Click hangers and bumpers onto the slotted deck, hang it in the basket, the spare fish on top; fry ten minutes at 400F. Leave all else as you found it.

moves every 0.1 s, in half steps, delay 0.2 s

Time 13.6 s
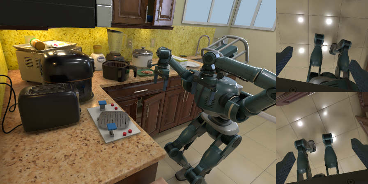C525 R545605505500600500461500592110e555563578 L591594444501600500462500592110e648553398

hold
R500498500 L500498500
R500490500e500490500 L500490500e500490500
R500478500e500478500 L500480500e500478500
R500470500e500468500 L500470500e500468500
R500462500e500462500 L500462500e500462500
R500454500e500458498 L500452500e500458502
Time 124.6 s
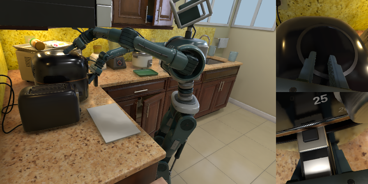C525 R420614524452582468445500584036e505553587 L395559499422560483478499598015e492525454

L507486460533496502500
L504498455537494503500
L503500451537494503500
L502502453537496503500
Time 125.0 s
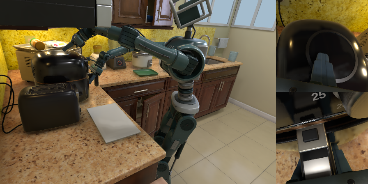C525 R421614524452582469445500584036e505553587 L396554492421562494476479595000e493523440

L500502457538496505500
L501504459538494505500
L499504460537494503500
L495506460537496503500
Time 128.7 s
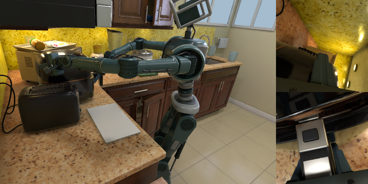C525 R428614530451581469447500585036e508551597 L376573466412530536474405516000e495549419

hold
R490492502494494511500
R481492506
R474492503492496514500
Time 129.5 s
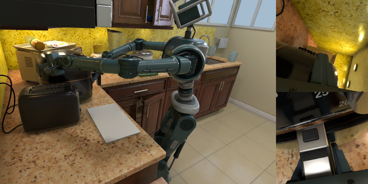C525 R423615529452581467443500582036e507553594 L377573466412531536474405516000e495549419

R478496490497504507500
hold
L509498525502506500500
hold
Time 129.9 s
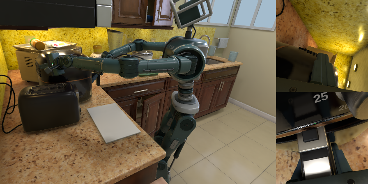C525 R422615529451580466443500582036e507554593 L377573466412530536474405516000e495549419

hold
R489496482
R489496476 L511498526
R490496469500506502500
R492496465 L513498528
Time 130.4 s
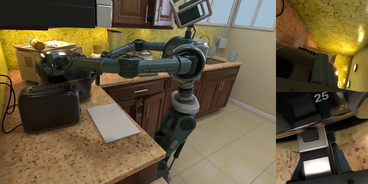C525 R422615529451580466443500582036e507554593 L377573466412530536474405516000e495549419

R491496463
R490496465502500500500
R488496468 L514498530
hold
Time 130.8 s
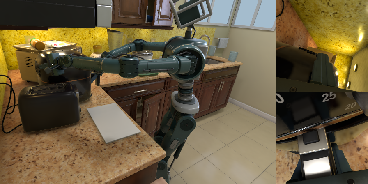C525 R422615528450580467445500584036e506554592 L377573466411530535474405517000e495549419

hold
hold
R496496466
R499496464
R503496459
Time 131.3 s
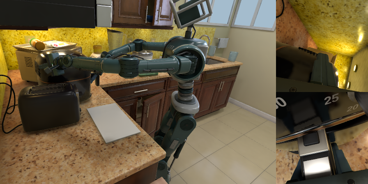C525 R422615528450580467445500583036e506554591 L377573465411530535474405517000e495549419

R505496458
R508496456
R512496455
R514496455
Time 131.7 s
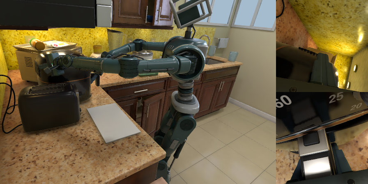C525 R422615527450580468446500584036e506553591 L376573465411530535474405517000e495549418

R514496455
hold
hold
R506496468 L516500530
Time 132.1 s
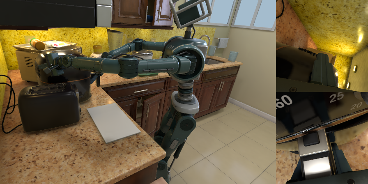C525 R423615525449580469448500586036e506552591 L376573465411530535474405516000e495549418

R502496477500488502500 L513500524
R495496485501486504500 L510502519
R493496493 L507504515e498500502
R490496500499486504500 L506504513
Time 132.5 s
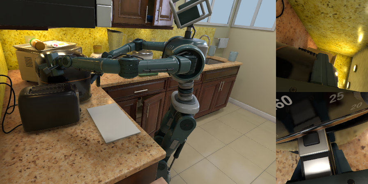C525 R423615525449580469448500586036e506553590 L376573465412530536474405516000e495550419

R488494502499488506500
R489494506
R491494506
hold
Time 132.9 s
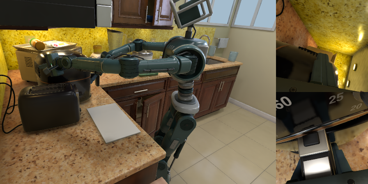C525 R422615527451581466443500582036e506554591 L377573465412530537474405516000e495549418

hold
R496500501505502495516
R502498500
R503500493500502500500
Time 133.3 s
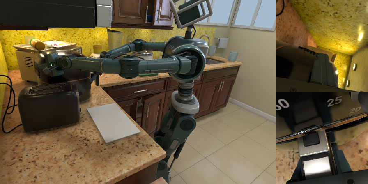C525 R422615527453581466442500581036e506554590 L377573465412530537474405516000e495549419

hold
hold
hold
hold
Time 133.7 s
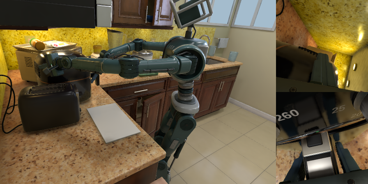C525 R422613527454582467442500581052e506553590 L377573465412530537474405516000e495549419

R509490506495502505500 L520490488499502496500
R519474515489502508500 L540474464499502494500
R524468518484504513500 L571462456496500491500
R518466511479504520500 L594464471494500487500
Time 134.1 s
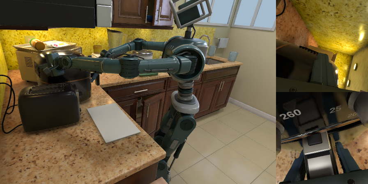C525 R423610528451579464443501582052e507551595 L380571461413532538472405517000e498546413

R514466510476502523500 L602474481493500483500
R514464510474500523500 L606482489492502479500
R512462508474500523500 L609496494489502474500
R511462506474502523500 L613510497486500468500e548478461
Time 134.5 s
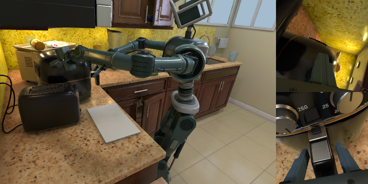C525 R427602530438563453443506582052e514552607 L402565456418544536461410521000e511540397

R511460504474502523500 L614520501486500466500e539482470
R513458504474502523500 L614522503486502466500e536486475
R513460502474500523500 L614524503486502466500e533490478
R512466498474500523500 L614524501486500466500e527490483
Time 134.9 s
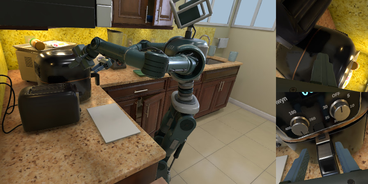C525 R429593531428541444443512581052e521560615 L426568456430565530442424530000e520536389

R511470492474502525500 L610522502486500466500
R510474486472502525500e535610481 L606522503486502468500
R511476480472502525500e536616465 L590518502489502474500
R511478480476502523500e532604455 L567512502492500479500
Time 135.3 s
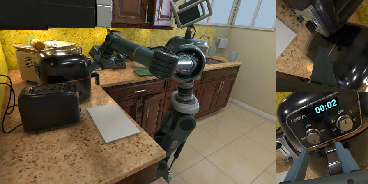C525 R432586530423516439441517579052e528579615 L450572456447582523427443537000e526535386

R506488487484502515500e522564467 L537506501496500487500
Re510524486
hold
R500500500 L500502500
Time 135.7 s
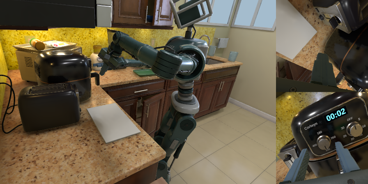C525 R433583527421500439440520577052e533593609 L459574456455587520422451539000e527534385

R498500498500500500489
R482502489
R468504479e475500472
R463502476e472498469
R470498479
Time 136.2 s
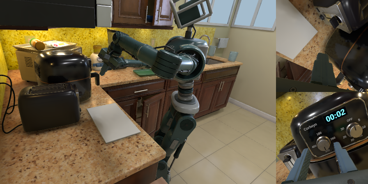C525 R431584525421499439440520577041e530593606 L459574456456588520421452539000e527534385

R483498487
hold
hold
hold
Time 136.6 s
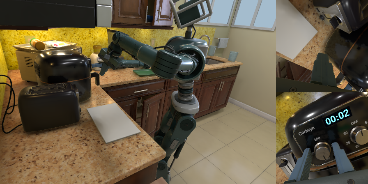C525 R425584522421499439440520577041e527592602 L459574456456588520421452539000e527534385

hold
R500502500
R502504502
R504506501
R502506502
R502504502
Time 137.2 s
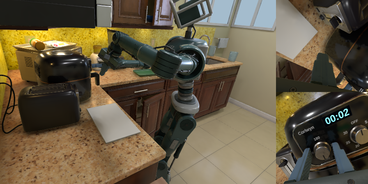C525 R426584522421500439440520577041e527593603 L459574456456588520421452539000e527534385

hold
R500500500
hold
R500500500500500500460
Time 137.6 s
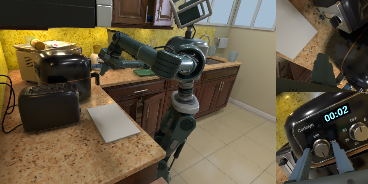C525 R426585522421500439440520577041e528593603 L459574456456588520421452539000e527534385

R500500500
hold
hold
hold
hold
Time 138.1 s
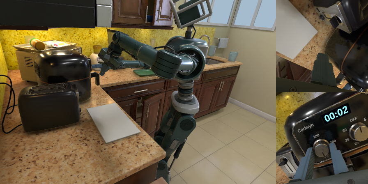C525 R426585522421500439440520577030e528593603 L459574456456588520421452539000e527534385

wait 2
R500502498490500490500
R502506498474500478500e506518489
R502506498450500460500
R502506498431498444500
R500506498419498436500
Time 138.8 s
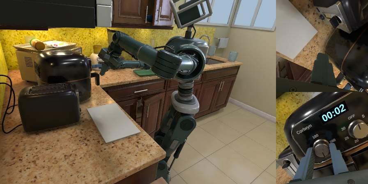C525 R426585522421500439443536574030e529596601 L459574456456588520421452539000e527534385

R500506500417498436500
R498506500415498436500
R498508500417498438500
R498508502425498445500
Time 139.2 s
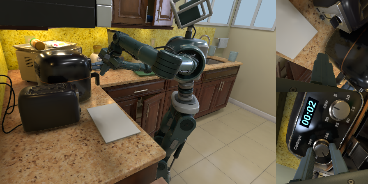C525 R427585522421501439474590536030e531603594 L460574456456587520422452539000e527534385

R496508503437500455500
R496510503461500475500
hold
R496512503496502499500
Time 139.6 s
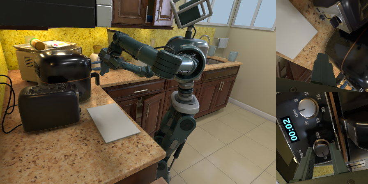C525 R427584522421501438511599488030e533608587 L460574456456587520422452539000e527534385

hold
hold
R496510503500502500512
hold
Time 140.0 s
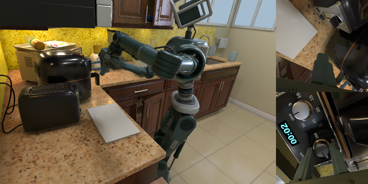C525 R427584522422500438512598485029e534608587 L460574456456588520422452539000e527534385

hold
R500500500
hold
hold
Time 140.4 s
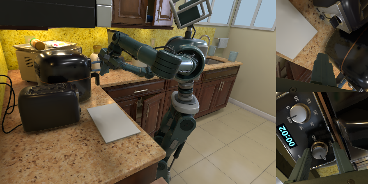C525 R427586522421500439512598485041e534608587 L459574456456588520421452539000e527534385

hold
R519500525e519508517
R530500551e534506541
R504502568e515482558
R469500573e490462555
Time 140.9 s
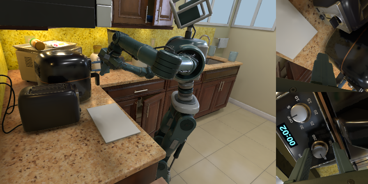C525 R429586525421500439512598485041e538609591 L459574456456588520421452539000e527534385

R455500565
R464500547
R482500526
R494500509
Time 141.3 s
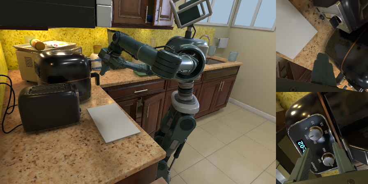C525 R424586540421500439512598485041e535603599 L459574456456588520421452539000e527534385

hold
hold
R486498488
R469498477
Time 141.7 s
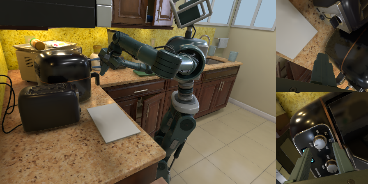C525 R422586542421500439512598485041e535602599 L459574456456588520421452539000e527534385

R464498472
R471500477
R486500488
R495500497
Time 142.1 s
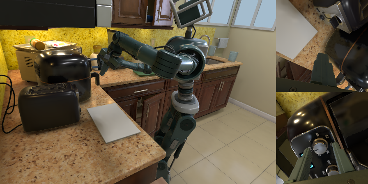C525 R416585537421500438512598485041e529600593 L459574456456588520421452539000e527534385

hold
hold
R500500500500500500460 L500500500
hold
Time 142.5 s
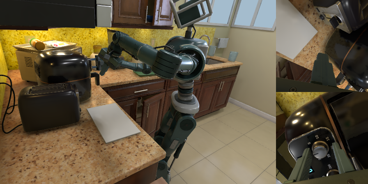C525 R415585536421500439512598484041e528600593 L459574456456588520421452539000e527534385

hold
hold
hold
hold
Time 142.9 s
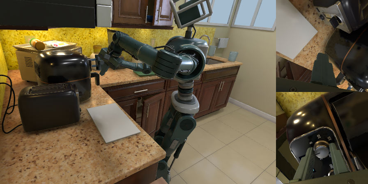C525 R415585536421500439512598484030e528600593 L459574456456588520421452539000e527534385

R502506500488500490500
R504506497474500478500
R504506497452498462500
R504506497434498449500
R504506497424498443500
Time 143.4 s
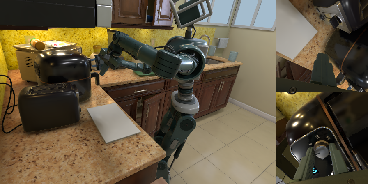C525 R415585536421500439526591467030e528600593 L459574456456588520421452539000e527534385

R504506497422498441500
R504506497422500439500
R504506497422500439500
R504506497422500441500
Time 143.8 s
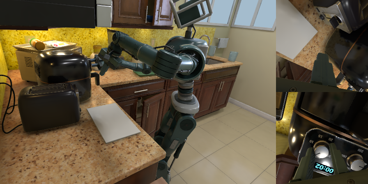C525 R415585536421500438556543429030e528600592 L459574456456588520421452539000e527534385

R504506497424500441500e505514485
R504506497431500446500
R504506497443500456500
R504506497467498474500
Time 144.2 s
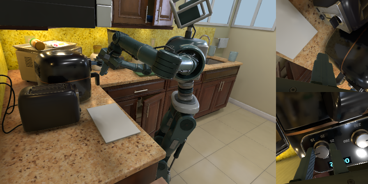C525 R415585536421500439560477423030e528602590 L459574456456588520421452539000e527534385

hold
hold
R504506497498498498512
hold
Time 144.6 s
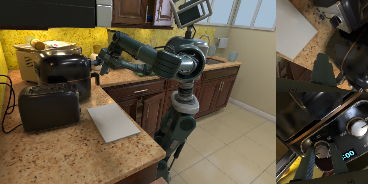C525 R415585536421500439556461427030e528602589 L459574456456588520421452539000e527534385

hold
hold
hold
hold
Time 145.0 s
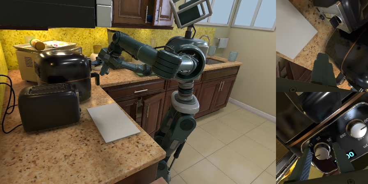C525 R415585536421500439556460428042e529603589 L459574456456588520421452539000e527534385

R526500520 L500500500500500500540
R554500541 L500500500500500500540
R571500554 L502500502500500500540
R571500556 L500500502500500500540
R562500548 L500500500500500500539
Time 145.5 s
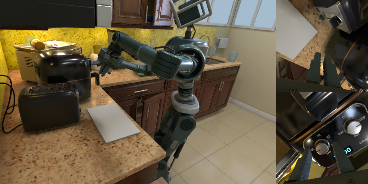C525 R423585542421500439556460428042e537606597 L459574456456588520421452539016e527534385

R547500534
R526500518 L500500498
hold
R500500500
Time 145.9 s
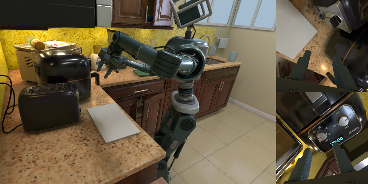C525 R435585551421500439556460428042e547607605 L459574457456588520422452539052e527534385

hold
hold
hold
hold
hold
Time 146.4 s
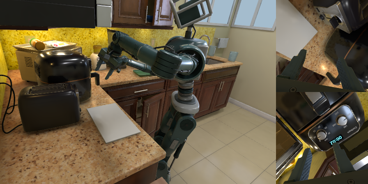C525 R435585551421500439556460428042e547607605 L459574456456588520421452539060e527534385

hold
hold
hold
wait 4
R500498500498500498500
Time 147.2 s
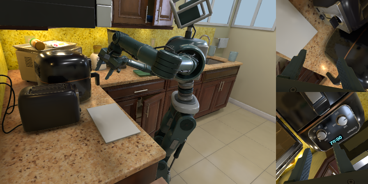C525 R435585551421500439556460428042e547607605 L459574456456588520422452539060e527534385

R500494498494500499500
R499488494490498500500e496498501
R501484492485498497500e494496503
R499478492479498496500e494496501
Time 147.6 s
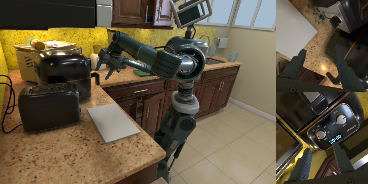C525 R435584550422497438557456430042e547607605 L459574456456588520422452539060e527534385

R498472490473496495500e494496499
R498468488466496494500e491496498
R496464489462496493500e489496498
R493462493458496491500e489494498
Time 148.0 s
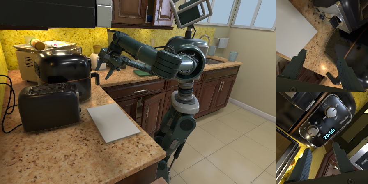C525 R435578548423488438556441442042e545606605 L459574456456588520422452539060e527534385

R491462496455496486500e487494498
R489464498452498482500e487494498
R486468501448498481500e486492499
R483474505445498478500e486492499
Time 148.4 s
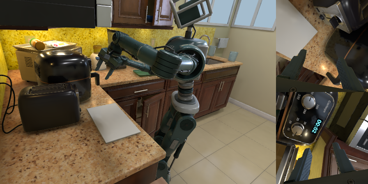C525 R433570547422475443550420467042e542605605 L459574456456588520421452539060e527534385

R479482508444498472500e485492497
R475490509441498468500
R471500509441498466500e483488497
R469514506442498460500e482488499
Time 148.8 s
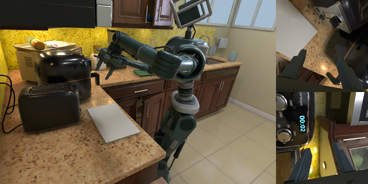C525 R428566549417469454532406505042e539603604 L459574456456588520422452539060e527534385

R470528503445498455500e482488499
R471540497446498451500e484486499
R474550493447498447500e484484499
R481562485449498444500e484486499
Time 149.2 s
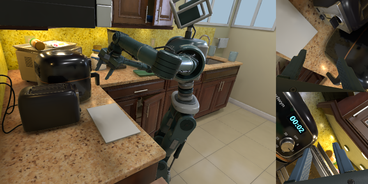C525 R421571549409480465502411545042e535600604 L459574456456588520422452539060e527534385

R488568480453498442500e484486499
R496566476457498441500
R504558477457500441500
R509548480457502441500
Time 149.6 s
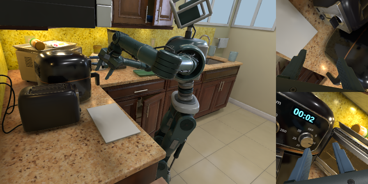C525 R419584545406508466468440573042e532597603 L459574456456588520421452539060e527534385

R513536481463502440500
R515524483475504442500e470474493
R516512487493504448500e467472488
R520504488504500457500
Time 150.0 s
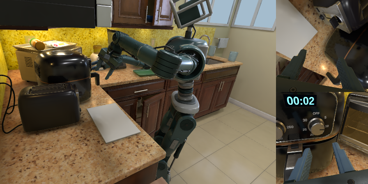C525 R421593542415538463453480586042e527592603 L459574456456588520421452539060e527534385

R524498489507498460500
R529496491507498462500
R531494492508496466500
R533492494509494472500
